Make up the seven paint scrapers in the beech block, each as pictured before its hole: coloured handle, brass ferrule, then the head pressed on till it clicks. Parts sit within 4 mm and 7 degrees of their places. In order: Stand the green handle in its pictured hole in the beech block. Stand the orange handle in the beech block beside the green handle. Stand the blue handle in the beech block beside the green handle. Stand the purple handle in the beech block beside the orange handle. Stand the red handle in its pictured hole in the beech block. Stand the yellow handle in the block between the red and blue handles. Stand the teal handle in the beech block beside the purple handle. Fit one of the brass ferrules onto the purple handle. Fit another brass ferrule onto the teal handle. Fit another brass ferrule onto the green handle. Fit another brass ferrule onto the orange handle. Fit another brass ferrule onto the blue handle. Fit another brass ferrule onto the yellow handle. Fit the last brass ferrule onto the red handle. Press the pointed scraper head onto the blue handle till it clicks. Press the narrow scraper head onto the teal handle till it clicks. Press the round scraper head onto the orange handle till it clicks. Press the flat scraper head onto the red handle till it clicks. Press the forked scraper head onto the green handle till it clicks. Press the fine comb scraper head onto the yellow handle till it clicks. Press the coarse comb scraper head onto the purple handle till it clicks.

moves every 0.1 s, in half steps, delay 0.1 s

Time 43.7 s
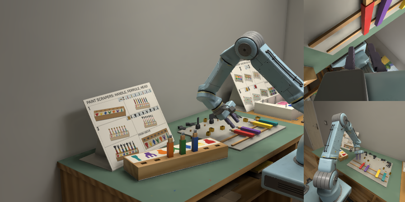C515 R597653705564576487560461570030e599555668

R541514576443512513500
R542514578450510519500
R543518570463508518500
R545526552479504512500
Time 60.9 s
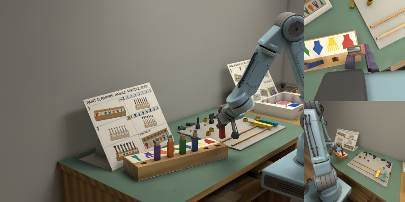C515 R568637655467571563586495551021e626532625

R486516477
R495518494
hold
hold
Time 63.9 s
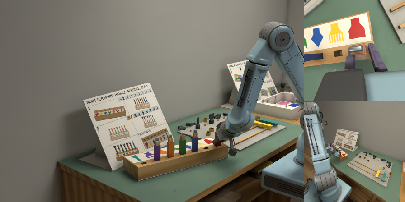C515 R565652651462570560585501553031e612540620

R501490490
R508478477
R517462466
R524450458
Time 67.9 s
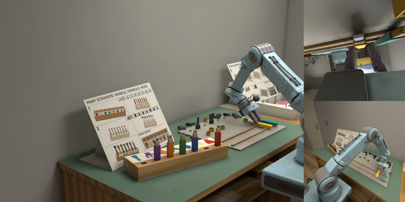C515 R633661745552571453568499573030e624571712

hold
hold
R508508495500498502500
R515516493
R517516492
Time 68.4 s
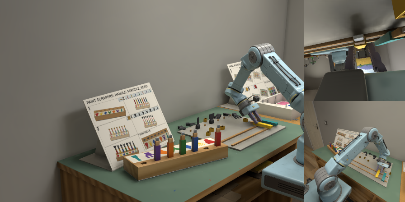C515 R634662745552572453567500574030e624570712

R513512493
R508508495
hold
hold
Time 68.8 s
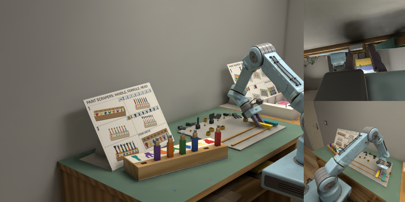C515 R636665744552572453567500574030e625571713

R500500500
hold
hold
R500500500500500500470
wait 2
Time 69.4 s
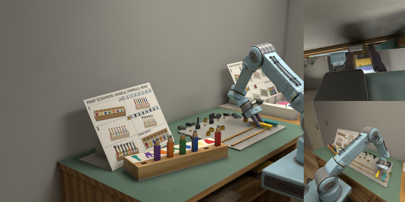C515 R636665744552572453567500574023e625571713

hold
hold
hold
R500490500
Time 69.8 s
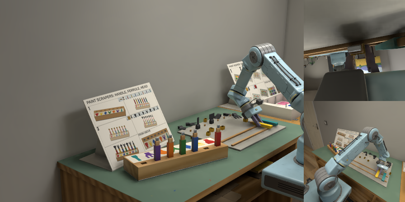C515 R636665744552572453567500574021e625571713

R498470498
R485450493502500500500
R464436485504500498500
R444426479515496491500
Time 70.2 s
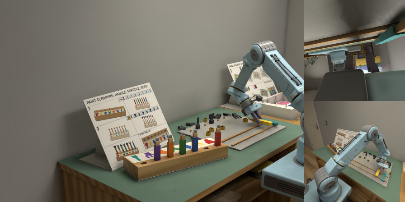C515 R634657743552572454567499574021e624564708

R429422475530492481500
R421420469544490478500
R419422472552488479500
R417422468557488483500
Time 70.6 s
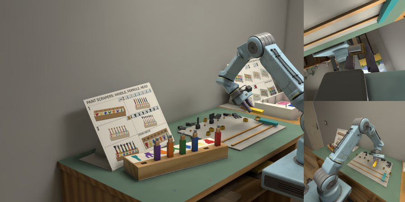C515 R618640737563574477561471573021e615553688

R416428462557488491500
R413436452558486500500
R412444440559486508500
R411456430556486517500
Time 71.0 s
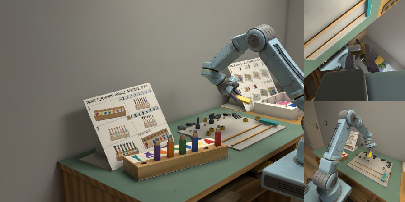C515 R599625728567573516553438558021e611544666

R412468422553486525500
R415480414549484531500
R419490405542484538500
R424500399534484545500
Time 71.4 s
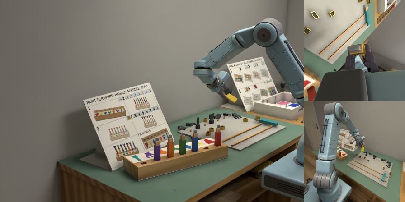C515 R580618710549571551561431538021e615538649

R428506394531482549500
R435514390523482554500
R445522387513482555500
R455528388503482554500
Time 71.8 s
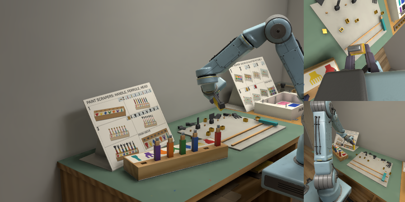C515 R564620687513570570579450535021e620534636

R466532391495484551500
R472538392491484549500
R475540390486484544500
R479542389483486536500
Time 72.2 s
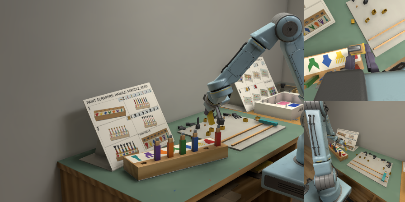C515 R557628662477570567587483547021e623533629

R483542403488492525500
R487538431493496513500
R494534460
R499526486e480512496
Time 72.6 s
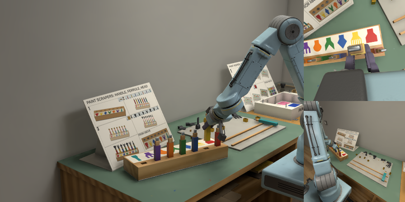C515 R553637644462570560585501553021e619536623

R500514498
hold
hold
hold
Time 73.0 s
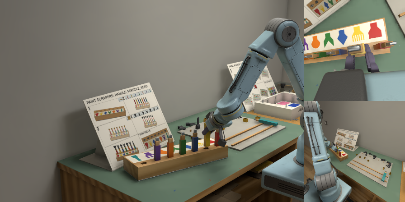C515 R553639643462570560585501553021e617537623

hold
R498508502
R496514504502502500500
R496516502
R498514500
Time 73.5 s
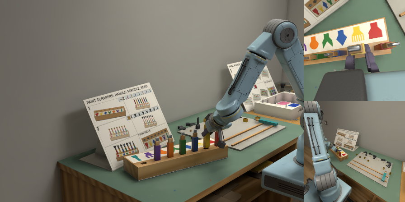C515 R552642643463570561585500552021e615538622

R500520500
R500528500
R500532500
R500532502
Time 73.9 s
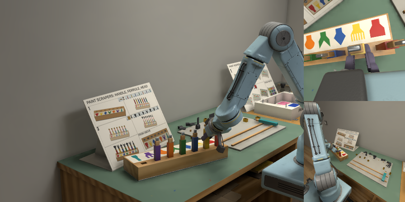C515 R552647643463570561586500552021e611541621

R500528502
R500522500
R500512500
hold
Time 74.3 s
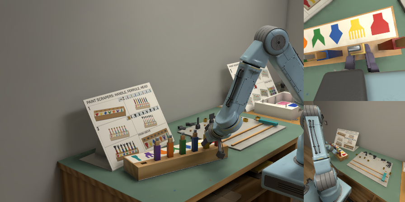C515 R552652643463570561585500552021e607544619

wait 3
R500504500500500500510
R500504500500500500509
hold
R500500502
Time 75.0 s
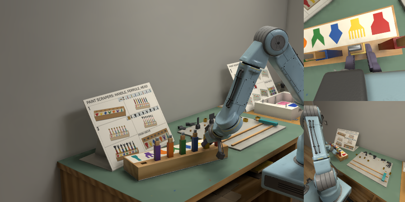C515 R552652643462570561585501552030e607544619

R502496498
R503490490
R508478477
R515462466
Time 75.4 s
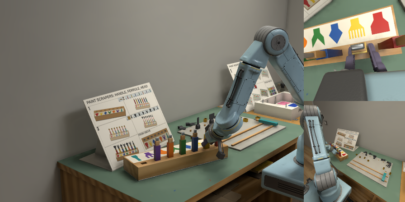C515 R553651642463570561586500552030e609542619

R533456469
R554458481502500498500
R579466503507504491500
R599476527516508482500
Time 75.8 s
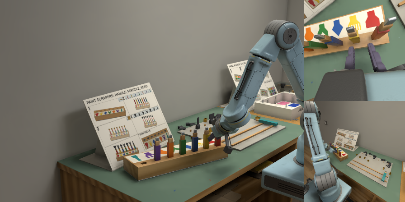C515 R562642636464570562586499552030e621536620

R611484548519512472500
R614488561520518462500
R609492574518520454500
R601496587511520449500
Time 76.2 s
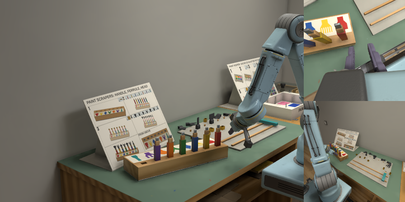C515 R586638647486566574587472541030e628532623

R587502596503522447500
R578506603497522446500
R572508604489522449500
R570508606481522450500
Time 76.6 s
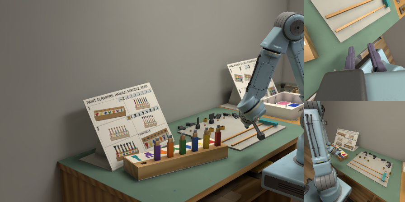C515 R605639668523564573574440529030e625532632

R568508602473520452500
R568508600468522457500
R565508596462522461500
R565510596455520466500
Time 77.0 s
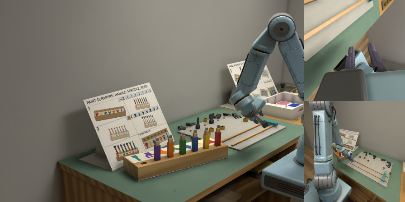C515 R620641690556565552556424534030e620535647

R561510597449518475500
R557510595448518483500
R551512596447516489500
R541516595445514495500
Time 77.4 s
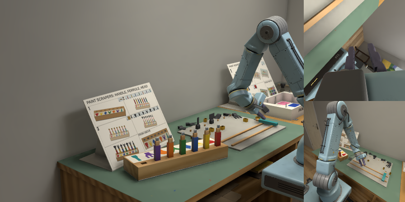C515 R633643711572567517550433555030e619540668

R529518596444514503500
R519522597445514511500
R511526595447512517500
R501530598448510525500
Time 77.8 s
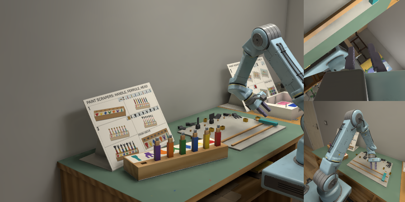C515 R640647731569570481559462571030e621553693

R493530599454510526500
R493530599466508523500
R498536583478504518500
R511542549
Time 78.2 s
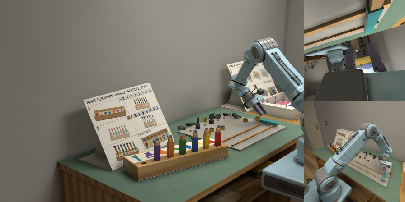C515 R639654753554571455568496574030e627571714

R518538520498500502500
R514526499
R509516493
R505506493
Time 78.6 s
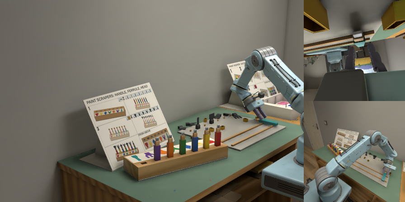C515 R642661757552571453568499573030e629575718

R502502498
hold
hold
hold
R508508495
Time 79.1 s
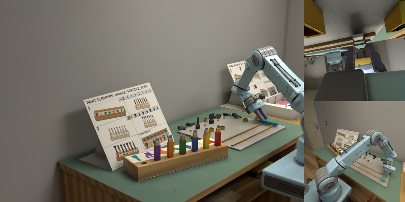C515 R643661756552572453568499573030e629575718

R515516493498500502500
R515516493
R511514493
R505510493
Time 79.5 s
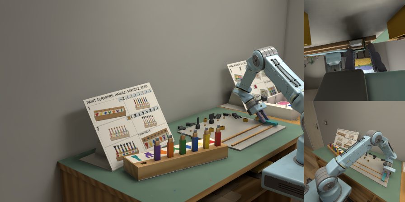C515 R646664755551572452568500573030e630575718

R504504498
hold
hold
hold
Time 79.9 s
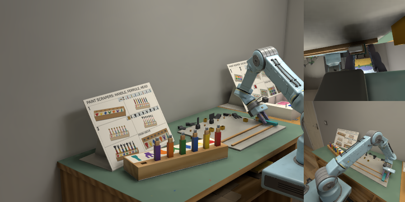C515 R646665754551572453568500573030e630575718

R500500500500500500470
hold
hold
hold
hold
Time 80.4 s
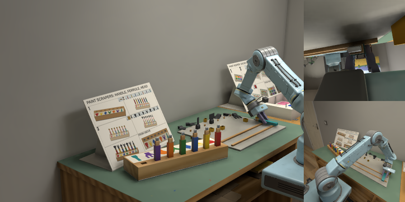C515 R646665754551572453568500573021e630575718

hold
R498488500
R498470500
R498446496
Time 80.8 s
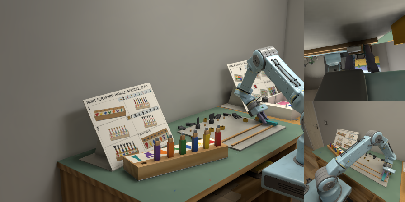C515 R646663754551572453568500573021e630573717

R493426493
R487406487502500502500
R482390484506500503500
R480378482509500505500
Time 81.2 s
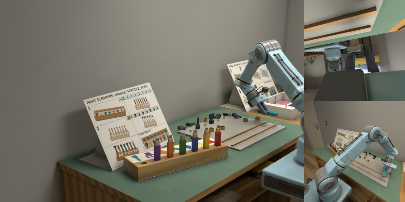C515 R644646752550573454568500574021e632561708

R478376482513502507500
R476380482515502509500
R476380480517502510500
R474384476517502510500
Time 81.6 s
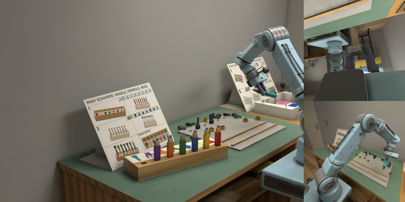C515 R639619748545580462569496573021e636546693

R467386471517502512500
R454396458517500512500
R438412444517502512500
R425434429517502512500
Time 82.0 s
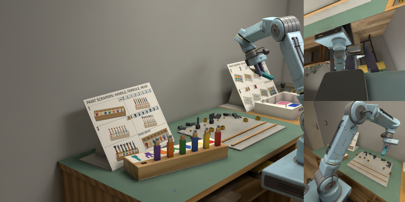C515 R630595740537589473570492571021e640535677

R418458419517502512500
R416478416517502512500
R411492414517502512500
R409498412517502512500
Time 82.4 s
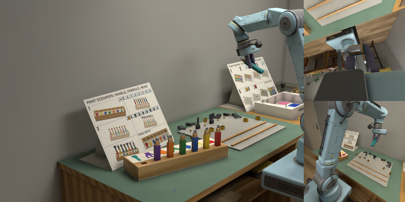C515 R612587723528595486572489569021e643529662

R409500410517504514500
R409500408517504514500
R409500410517502514500
R407502410517502514500
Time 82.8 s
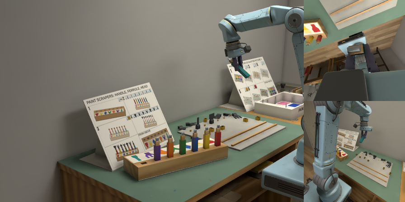C515 R592587703519598498575487565021e644527652

R411500412517502514500
R409500412517502514500
R411500412517504514500
R409500412515504515500
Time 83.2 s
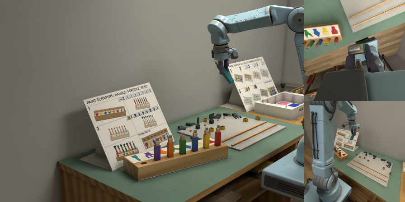C515 R572587684508599511577486562021e641527647

R411500412516502517500
R409500410518502516500
R409500408518502516500
R407500408516502517500
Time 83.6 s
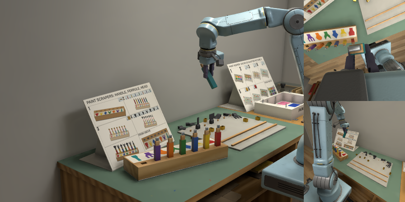C515 R552586664497597524580488559021e632529643

R409500414515502515500
R411500412515502515500
R409500410516502517500
R409500410516502519500
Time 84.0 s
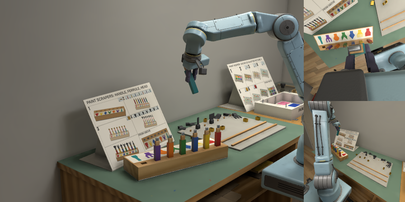C515 R532586645487593535582490556021e616536635

R411504412516502517500
R411516414516500517500
R412534416516500517500
R423556425516502517500
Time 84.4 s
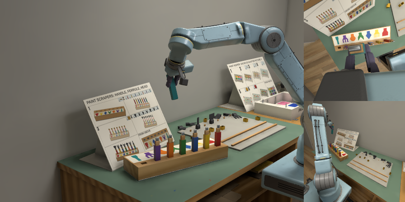C515 R512588626477586546584493554021e600549622

R431576434516502519500
R443594447516500519500
R456608460514500517500
R465616469511500513500
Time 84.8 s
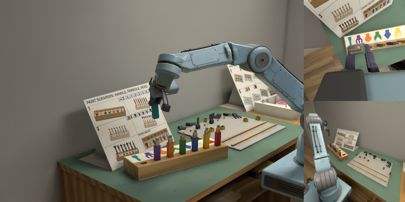C515 R497606612467576556585498552021e589563610

R469618473509500509500
R476610478507500505500
R480594482502500504500e471556487
R487568487
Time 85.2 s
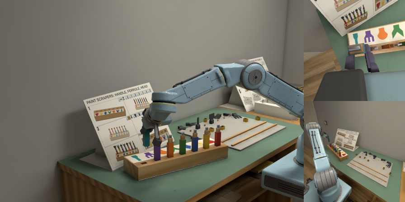C515 R491630606463570561585500552021e582577604

R494544497
R500526498
hold
R500504502
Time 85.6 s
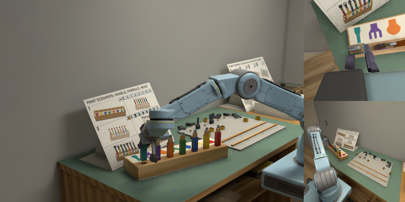C515 R490639605462570560585501552021e581580604

hold
hold
hold
R502506498
R502512498500498498500
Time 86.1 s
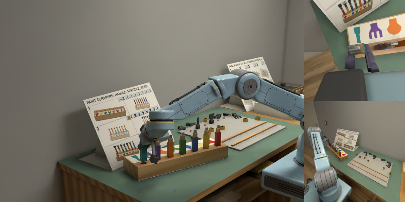C515 R490639605462570560585501552021e581580604

R502514498
R500516500
R500522500
R500528500
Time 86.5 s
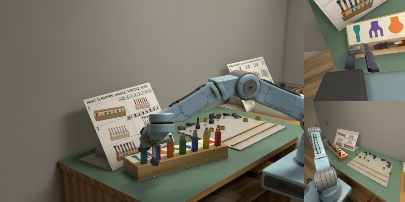C515 R490643605462571560585500553021e580582604

R500530500
R500530500
R500528500
R500520500
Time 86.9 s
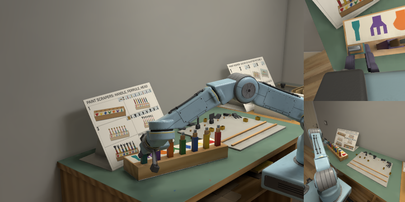C515 R490650605463571560585500553021e579585603

hold
R500502502
hold
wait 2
R500502500500500500510
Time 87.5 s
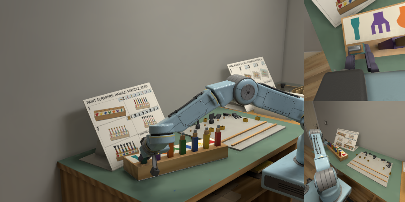C515 R490651605462571560585500553021e578585603

R500502500500500500508
hold
hold
R502496498
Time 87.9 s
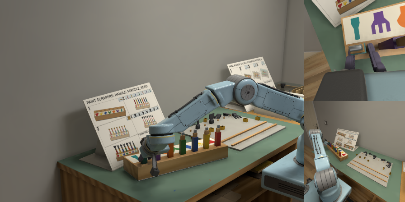C515 R490651605462571560585501553029e578585603

R503490490
R508476477
R517460464
R525444469
